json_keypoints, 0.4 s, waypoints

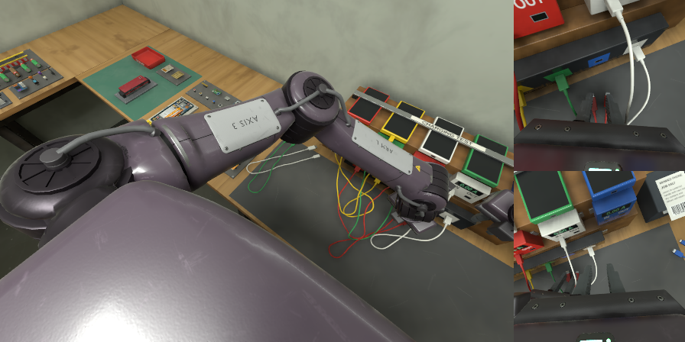R 561 -268 981, 35 -9 -93, -28 -96 -1, 26. L 562 -160 851, 45 -23 -86, -46 -89 0, 22. Base. Camera 110 40 1472, 40 33 -85, 63 -78 0
{"right": {"points": [518.6, -257.1, 1092.4, 567.2, -246.3, 980.9, 554.5, -290.3, 980.5]}, "left": {"points": [508.6, -131.9, 954.4, 552.5, -178.7, 850.9, 572.0, -141.2, 850.8]}, "base": [0.0, 0.0, 0.000]}

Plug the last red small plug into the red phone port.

{"right": {"points": [518.5, -257.4, 1092.1, 567.0, -246.6, 980.5, 554.4, -290.6, 980.1]}, "left": {"points": [505.5, -150.2, 946.0, 549.5, -197.1, 842.4, 569.0, -159.5, 842.4]}, "base": [0.1, 0.1, 0.000]}
